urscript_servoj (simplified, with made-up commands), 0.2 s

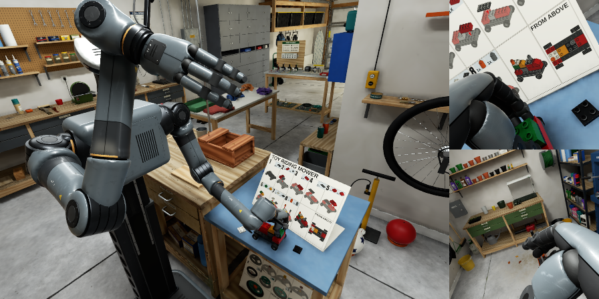R joints 78 17 -12 114 32 -114 101, 537 13 1608, 33 75 -57, 91 -41 -1, 96, tips 17 -13 122, 29 106 123, 6 107 125, -18 107 121. L joints 6 12 -12 81 -24 -93 105, 492 367 897, 2 1 -100, 4 -100 -1, 25, tips 17 -23 124, 25 -64 125, 6 -65 125, -14 -43 57. Torso joints 853. Base. Camera 832 -306 1687, -61 65 -46, 75 66 -7
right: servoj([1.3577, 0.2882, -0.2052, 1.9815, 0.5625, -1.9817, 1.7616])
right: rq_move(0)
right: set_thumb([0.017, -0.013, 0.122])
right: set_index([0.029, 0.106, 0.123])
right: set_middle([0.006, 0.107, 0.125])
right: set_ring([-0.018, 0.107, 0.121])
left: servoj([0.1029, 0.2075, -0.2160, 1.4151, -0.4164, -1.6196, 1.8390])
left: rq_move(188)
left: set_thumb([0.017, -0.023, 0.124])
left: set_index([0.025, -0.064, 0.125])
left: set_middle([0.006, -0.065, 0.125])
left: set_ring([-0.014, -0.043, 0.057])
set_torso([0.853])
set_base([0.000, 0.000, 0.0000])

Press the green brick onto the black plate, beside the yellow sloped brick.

right: set_index([0.029, 0.106, 0.124])
left: servoj([0.1030, 0.2077, -0.2164, 1.4137, -0.4167, -1.6186, 1.8400])
left: set_thumb([0.017, -0.022, 0.124])
left: set_index([0.025, -0.065, 0.125])
left: set_middle([0.006, -0.066, 0.125])
left: set_ring([-0.014, -0.043, 0.056])
set_base([0.000, 0.000, 0.0004])
